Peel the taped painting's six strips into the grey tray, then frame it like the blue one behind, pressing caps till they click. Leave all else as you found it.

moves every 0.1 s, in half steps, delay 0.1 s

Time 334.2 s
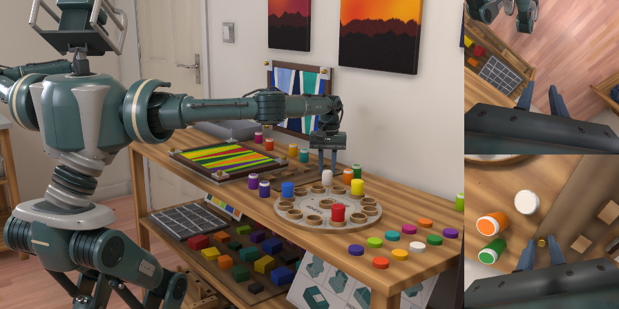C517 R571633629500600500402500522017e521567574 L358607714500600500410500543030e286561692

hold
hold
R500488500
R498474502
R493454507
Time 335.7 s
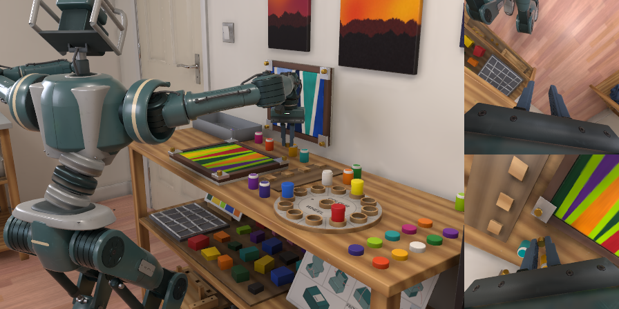C517 R539619669500600500402500522015e521558596 L358607714500600501410500543030e286562692

R421500599e483484589
R421500599500500500500e475484592
R419500599e469490592
R419500599e461494595
R421500597e454498597
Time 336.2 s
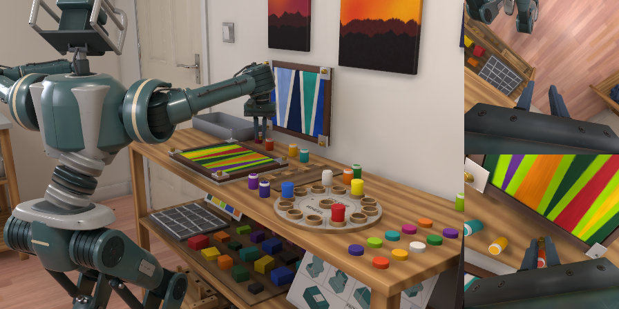C517 R517619696500600500402500522015e514555621 L358607714500600501410500543030e286561692

R421502595e447504592
R424504592e440510591
R436510580e442512577
R449514563
R466514543
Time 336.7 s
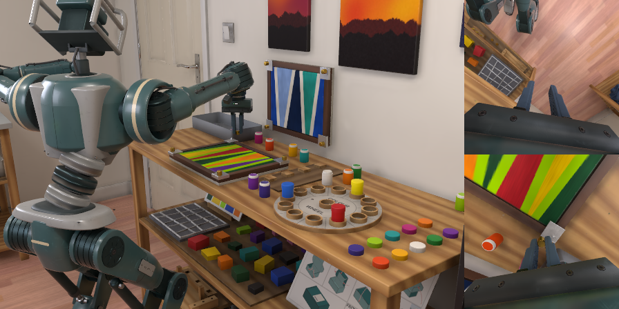C517 R500620717500600499402500522015e501557641 L358607714500600501410500543030e286561692

R479510527
R492504512
hold
hold
hold
R500500500
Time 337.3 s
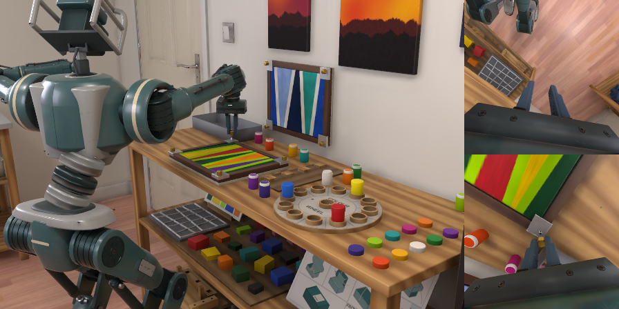C517 R496622722500600500402500522015e496559647 L358607714500600500410500543030e286561692

hold
R499500496
R498502488
R497502484
R498504488
R499506494
R500510498
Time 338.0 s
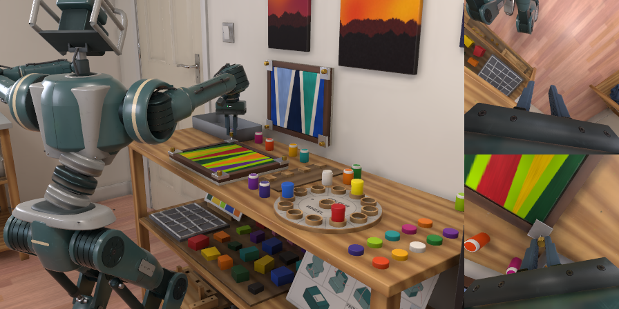C517 R495623719500600500402500522015e498559645 L358607714500600500410500543030e286561692

R500514500
R500514500
R498510500
hold
hold
